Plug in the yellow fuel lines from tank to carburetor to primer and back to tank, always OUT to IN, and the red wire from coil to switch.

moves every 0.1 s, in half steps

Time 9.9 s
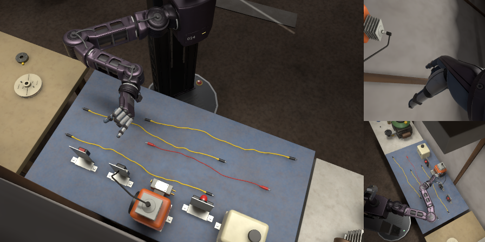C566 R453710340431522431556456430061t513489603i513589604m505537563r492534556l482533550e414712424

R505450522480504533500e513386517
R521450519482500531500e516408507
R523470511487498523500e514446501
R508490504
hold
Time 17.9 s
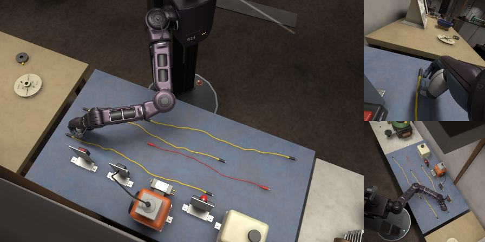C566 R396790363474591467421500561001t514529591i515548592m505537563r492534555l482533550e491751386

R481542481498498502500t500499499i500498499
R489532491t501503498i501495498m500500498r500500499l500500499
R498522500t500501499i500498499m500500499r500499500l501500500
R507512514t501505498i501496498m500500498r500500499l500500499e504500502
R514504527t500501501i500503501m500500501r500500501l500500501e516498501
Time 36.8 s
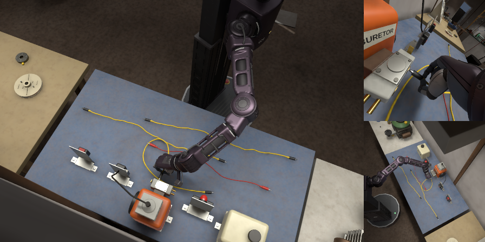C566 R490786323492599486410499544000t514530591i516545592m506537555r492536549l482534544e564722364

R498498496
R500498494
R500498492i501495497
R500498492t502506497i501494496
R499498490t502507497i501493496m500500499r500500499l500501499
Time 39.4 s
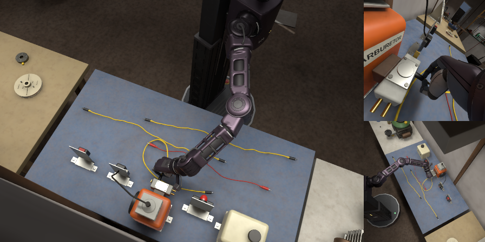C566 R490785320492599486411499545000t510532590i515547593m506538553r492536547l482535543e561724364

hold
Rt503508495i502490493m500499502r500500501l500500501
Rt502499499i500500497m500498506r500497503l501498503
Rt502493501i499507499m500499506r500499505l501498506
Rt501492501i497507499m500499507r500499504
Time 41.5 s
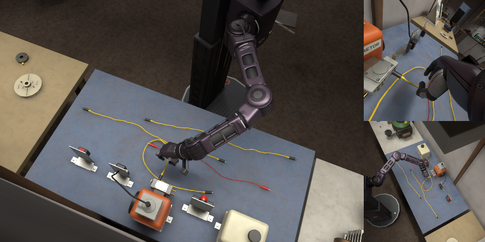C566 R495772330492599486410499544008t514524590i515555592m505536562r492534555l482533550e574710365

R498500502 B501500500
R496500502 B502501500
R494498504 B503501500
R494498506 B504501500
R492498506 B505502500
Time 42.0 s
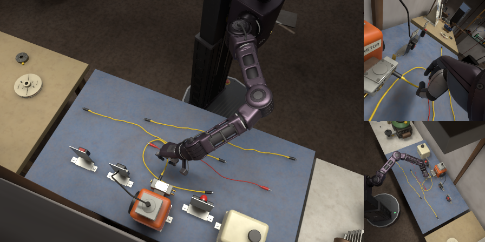C566 R495772330492599485410499544008t514524590i515555592m505536562r492534555l482533550e574710364

R490500505 B505502500
R488498507 B506502500
R486498509 B507502500
R486498509 B507503500
R486498509 B508503500
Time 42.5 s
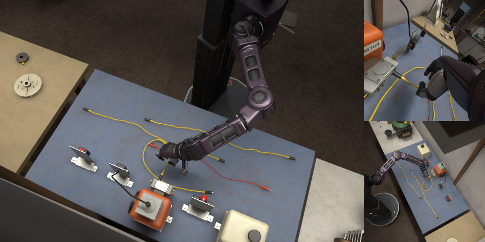C566 R495772330492599486410499544008t514524590i515555592m505536562r492534555l482533550e575710363

R482498509 B509503500
R481498509 B510504499
R481500509 B510504499
R481498511 B511504500
R479498513 B512504500
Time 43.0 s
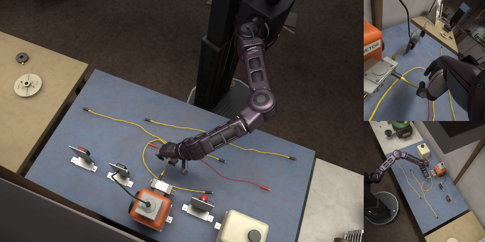C566 R495772330492599486410499544008t514524590i515555592m505536562r492534555l482533550e576710360

R477500511 B512505500
R477498511 B512505500
R475498514e476494501 B513505500
R475498514 B514505500
R475500514 B514505500
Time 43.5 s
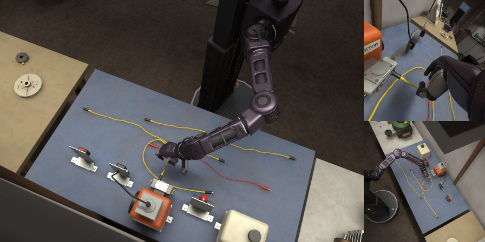C566 R495772331492599486410499544008t514524590i515555592m505536562r492534555l482533550e578709358

R475498512 B514505499
R471498514 B515505499
R471498514 B515505500
R471498514 B516506500
R471498514 B516506500
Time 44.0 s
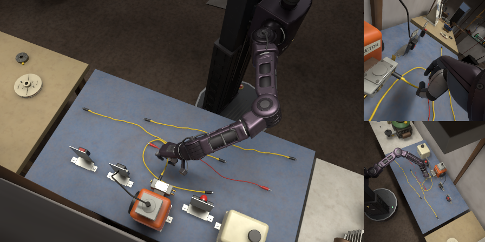C566 R494772330492599486410499544008t514524590i515555592m505536562r492534555l482533550e579709355

R471498516 B516506500
R471498516 B516506500
R469500516e466498506 B516506499
R469498516 B516506499
R471498514 B516506500
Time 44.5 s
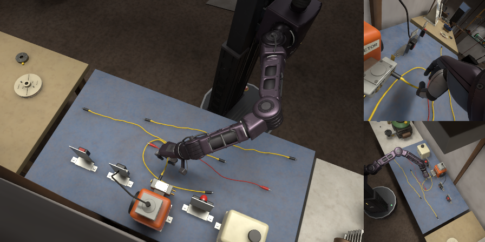C566 R494772331492599486410499544008t514524590i515555592m505536562r492534555l482533550e580709353

R469498516 B517506500
R469498516 B517506500
R471498514 B516506500
R471498514 B516506500
R469500516 B516506499
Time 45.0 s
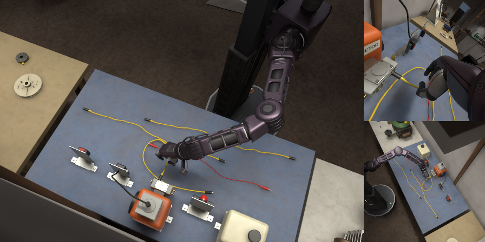C566 R494772331492599486411499545008t514524590i515555592m505536562r492534555l482533550e581710351

R471498514 B516506499
R471498516 B516506500
R473498516 B515505500
R475498514 B515505500
R473500514 B514505500
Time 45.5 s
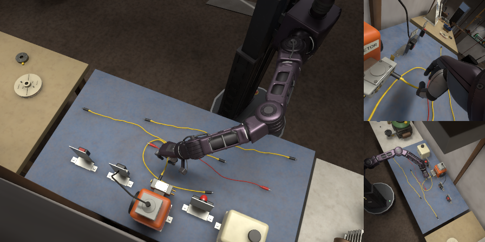C566 R494772331492599486411499545008t514524590i515555592m505536562r492534555l482533550e581712350

R473498512 B514506500
R475498512 B514505499
R477498513 B514505499
R479498511 B513505500
R479498511 B512505500
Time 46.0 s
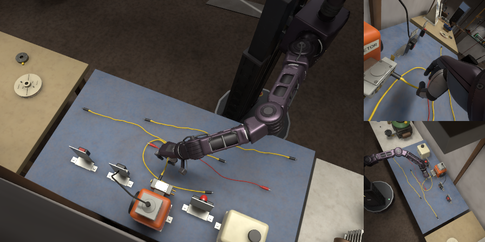C566 R494772331492599486411499545008t514524590i515555592m505536562r492534555l482533550e582714350

R479498513 B511504500
R481498511 B511504500
R483498511 B511504500
R484498509 B510503500
R486498509 B509503500
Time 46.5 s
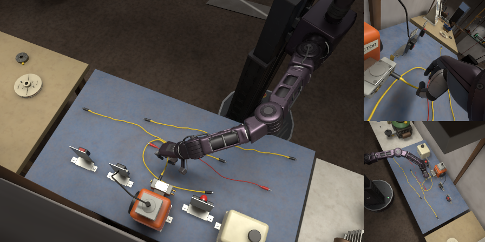C566 R494772331492599486411499545008t514524590i515555592m505536562r492534555l482533550e582716351

R486498509 B508503500
R488498509 B507503499
R488498509 B507503500
R490498507 B506502500
R494498504 B505502500
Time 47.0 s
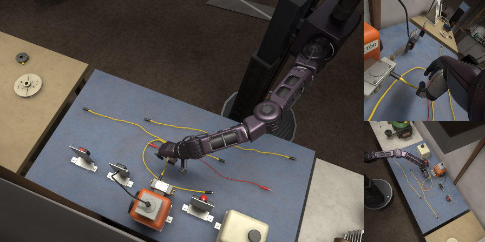C566 R494772331492599486411499545008t514524590i515555592m505536562r492534555l482533550e582717353

R494498506 B505502500
R494498506 B504501500
R498496504 B503501500
R498498504
B502501500
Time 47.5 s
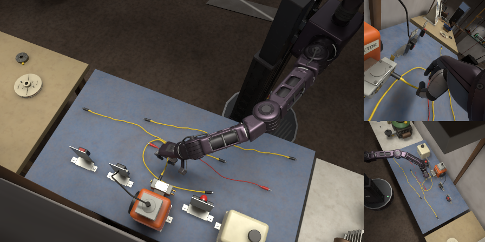C566 R494772331492599486411499545008t514524590i515555592m505536562r492534555l482533550e581718354

hold
hold
hold
hold
R516498501498492500500
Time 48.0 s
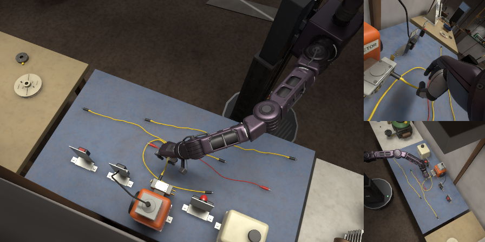C566 R494772331492599486411499545008t514524590i515555592m505536562r492534555l482533550e581718354

R532500498494484502500
R548500497492476502500
R558500497490470503500
R560498498490466505500
R562500498490466503500
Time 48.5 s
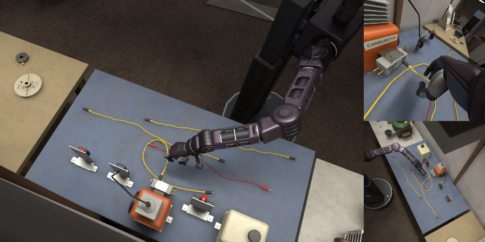C566 R506772329494597476403500523008t514524590i515555592m505536562r492534555l482533550e594707346

R560506492490466501500
R557512487490464501500
R553518475490464501500
R548520463490464501500
R544522459490466499500
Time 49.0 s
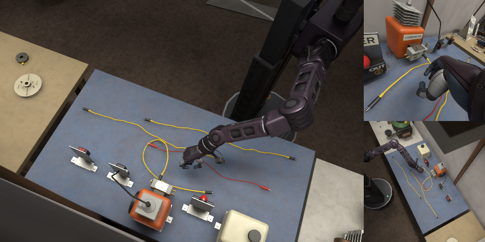C566 R520776323503594466400500491008t514524590i515555592m505536562r492534555l482533550e597698346

R542524459490468499500
R536522466490472499500
R530516472492476498500
R525512479494482498500
R519508483496486498500
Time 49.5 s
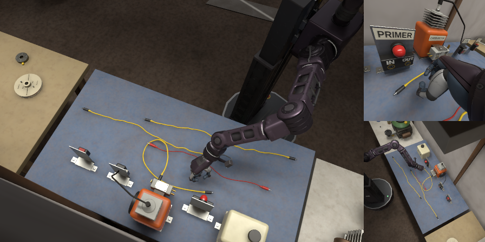C566 R529781314513591461405499468008t514524590i515555592m505536562r492534555l482533550e597701345

hold
hold
R502500502
hold
R502500500t500504500i500495500
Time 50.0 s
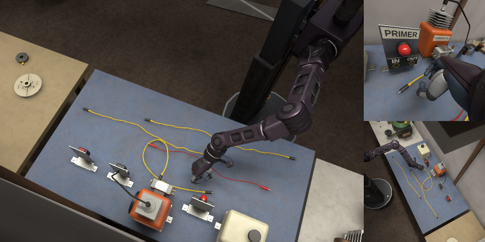C566 R530782313514591461406500465008t514524590i515555592m505536562r492534555l482533550e597701345

R502506494500508500500
R501516486500516500500
R499526478500524500500t500502500i500495500
R498532472500532500500
R498534470500534500500t500501500i500497500
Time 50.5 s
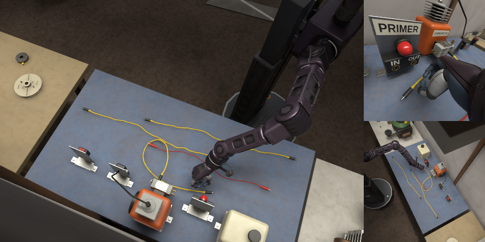C566 R530788308508591459402500481001t514529590i515549592m505536562r492534555l482533550e597704345

R498534470500532500500t500503500
R499532476500528500500t501501499i501497498
R501530482500522500500t500502500i500499500
R501528490498512500500t501502498i501496498
R502526498498506500500t500499500i500501500
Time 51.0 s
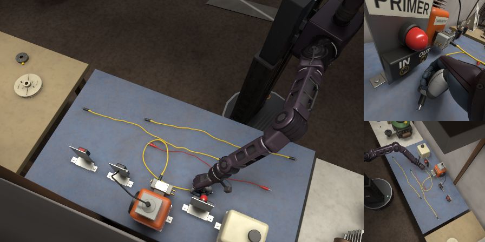C566 R529797302499591458400500504000t515531590i516546592m505536562r492534555l482533550e597713344

R503514512500502500500t500500501i500501500
R503504524
R502500534t498500501
R502500538
R502500536t497501500m501501500
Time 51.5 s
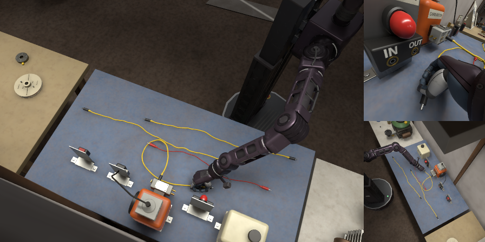C566 R529799308498591458400500505000t516531591i516547591m505536562r492534555l482533550e599714343

R502496528
R501480516500498500500
R500462504500494500500t498493500i499506500
R498460500500482502500t500492500i499507500
R496472500502472502500e475480514
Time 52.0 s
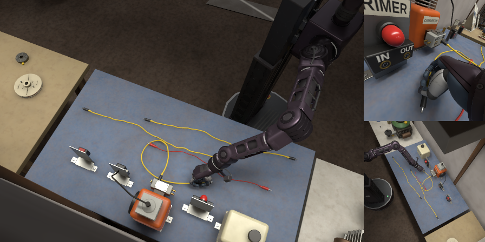C566 R529793311501591458400500499004t513527590i515552591m506537562r492534555l482533550e600709343

R496484502502466500500t501497500
R496490502502462500500
R494490504502462502500
R494490502502462502500
R494490502502462500500
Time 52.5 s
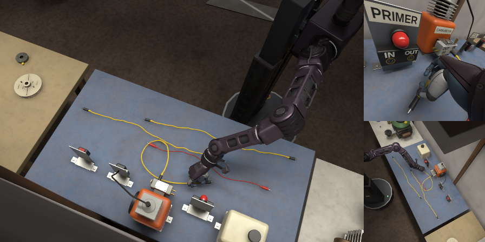C566 R527790311514592463406500465008t514524590i515554591m506537562r492534555l482533550e593708346

R494490502502464500500
R494490502500464502500
R496490502500462502500
R496490502502462502500
R496490502502464502500
